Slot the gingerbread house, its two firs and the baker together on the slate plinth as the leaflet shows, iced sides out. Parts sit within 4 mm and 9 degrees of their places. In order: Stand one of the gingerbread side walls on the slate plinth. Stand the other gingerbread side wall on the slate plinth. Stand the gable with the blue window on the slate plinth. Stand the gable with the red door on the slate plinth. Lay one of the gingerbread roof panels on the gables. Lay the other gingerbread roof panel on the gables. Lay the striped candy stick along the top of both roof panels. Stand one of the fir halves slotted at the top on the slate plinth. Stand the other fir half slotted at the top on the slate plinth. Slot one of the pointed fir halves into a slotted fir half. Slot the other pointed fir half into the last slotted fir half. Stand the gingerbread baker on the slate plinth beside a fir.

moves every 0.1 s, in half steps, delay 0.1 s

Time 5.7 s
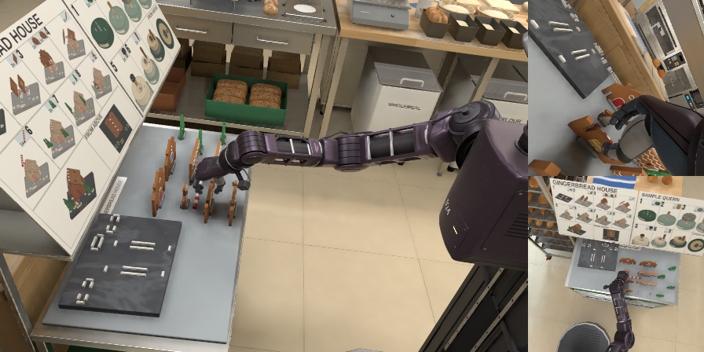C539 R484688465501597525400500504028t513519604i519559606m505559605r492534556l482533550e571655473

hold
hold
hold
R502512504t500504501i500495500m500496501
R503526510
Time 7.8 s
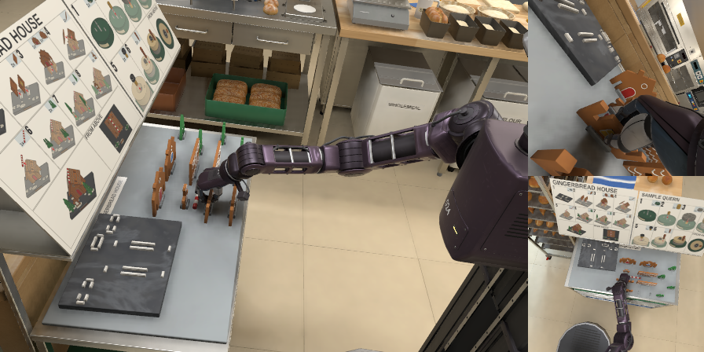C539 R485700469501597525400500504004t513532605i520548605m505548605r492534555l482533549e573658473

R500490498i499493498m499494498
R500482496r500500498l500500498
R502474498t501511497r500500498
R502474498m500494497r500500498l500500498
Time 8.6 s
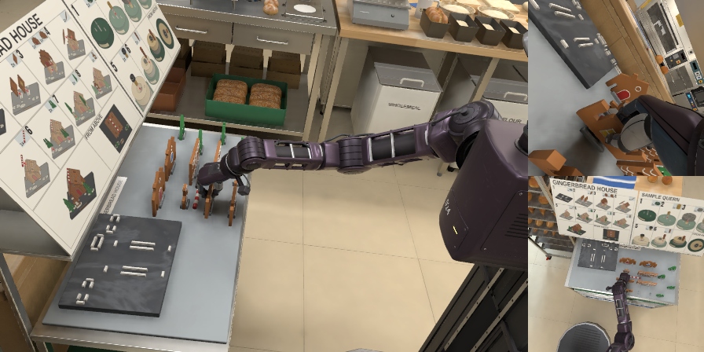C539 R485695469501597525400500504004t513531605i520548605m505548605r492533550l482534545e573657474

R491470491500488500500r500501498l500501498
R480444484500476502500
R472424479500466502500
R473422475500466504500
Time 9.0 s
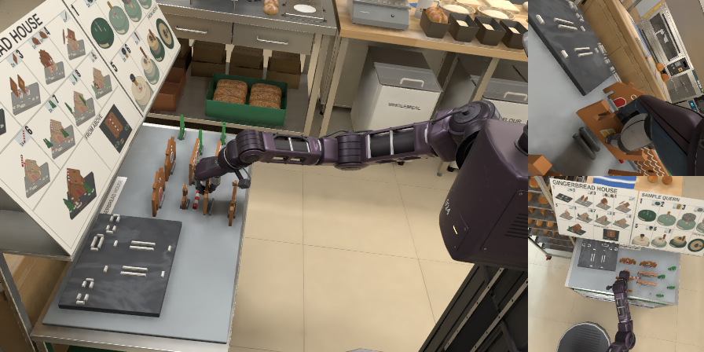C539 R482689467498597525400499494003t513531605i520548605m505548605r492534548l482535543e571655474

R475416471500466504500
R479414470500466504500r500501499
R483412468502466504500
R487416468501468506500
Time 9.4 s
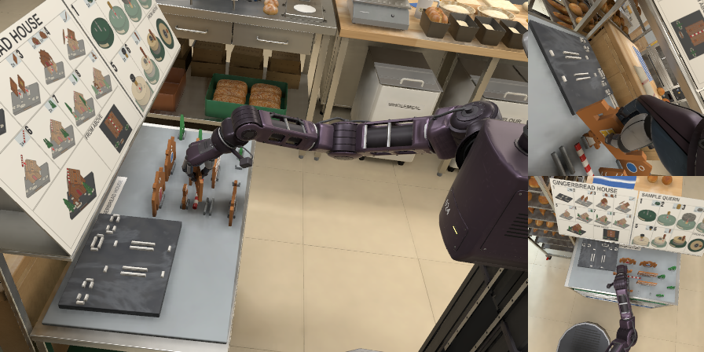C539 R477671461489597524405497469003t513531605i520548605m505548605r492535547l482535543e565646476

R493442475502480504500
R499474488500492502500
hold
hold
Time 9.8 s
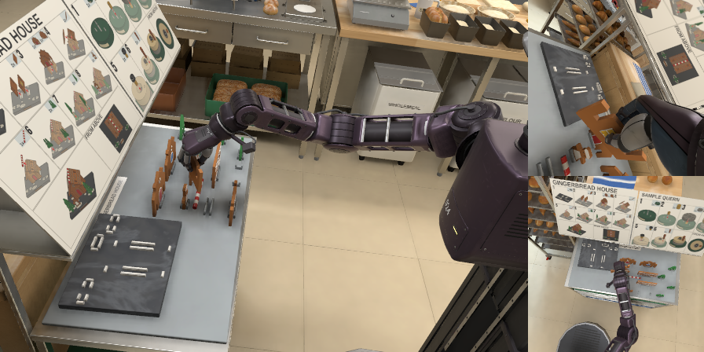C539 R476664458485596523408495460003t513531605i520548605m505548605r492535547l482535543e563643476

hold
B500497503
B499492508
B498486515
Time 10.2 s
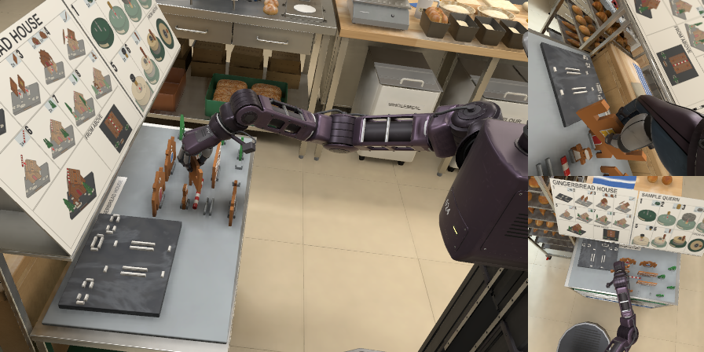C539 R475664458485596523409495460003t513531605i520548605m505548605r492535547l482535543e563643477

B497480521
R502498500 B496474527
B496468533
B495462539
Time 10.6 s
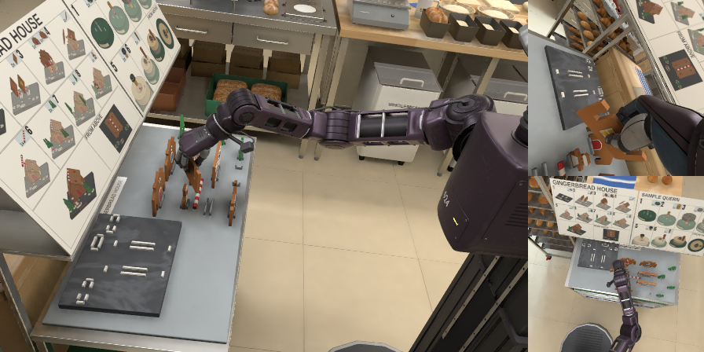C539 R474664457484596522411495454003t513531605i520548605m505548605r492535547l482535543e561643480

B495458543
B495453548
B495449552
B494445557
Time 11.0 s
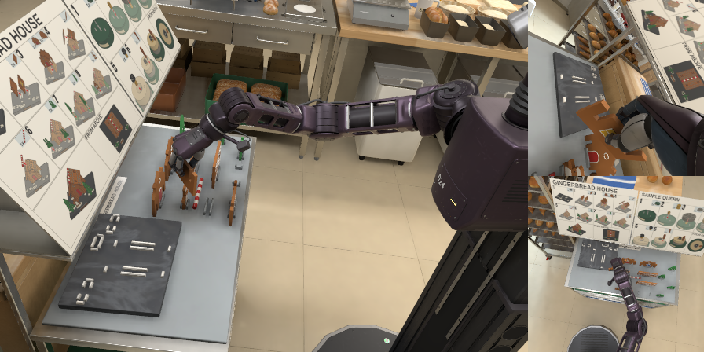C539 R470664453481596519418495443003t513531605i520548605m505548605r492535547l482535543e554643487

B494443560
B494440562
B494436565
B494434567
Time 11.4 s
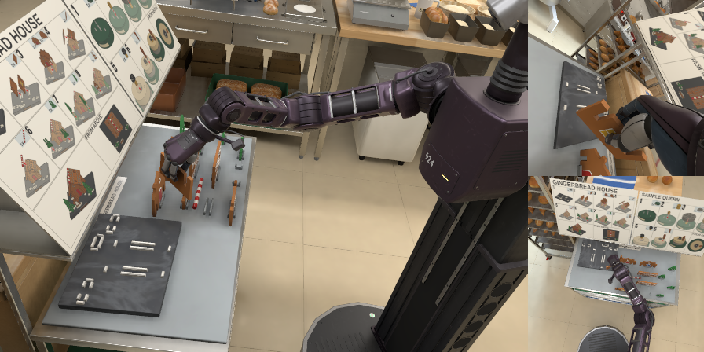C539 R466664447477596515431495428003t513531605i520548605m505548605r492535547l482535543e540643498

B494433569
B494434569
B493433570
B493433570
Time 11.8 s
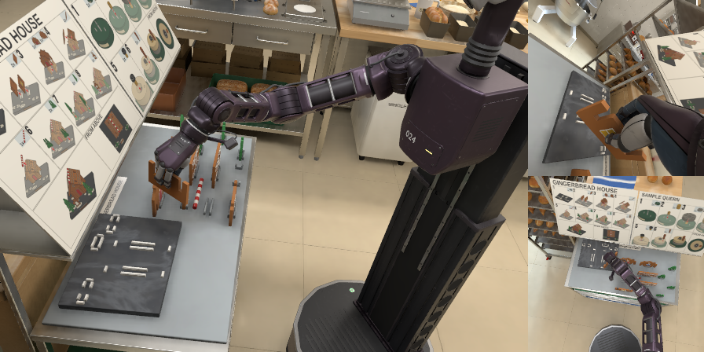C539 R463664440475596510447495415003t513531605i520548605m505548605r492535547l482535543e525643505

B494433569
B494435567
B494438564
B494440562
